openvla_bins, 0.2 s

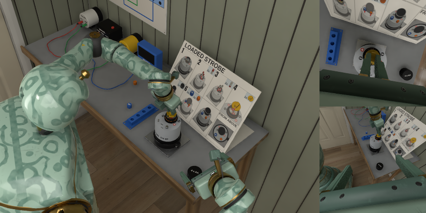R 120 169 1032, -27 -22 94, 86 -49 13, 110. L 45 15 1401, 23 49 84, 69 52 -49, 11. Base. Camera 1186, 1 -69 -72

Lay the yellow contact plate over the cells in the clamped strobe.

128 128 128 128 128 128 255 128 131 130 128 128 128 0 128 128 128
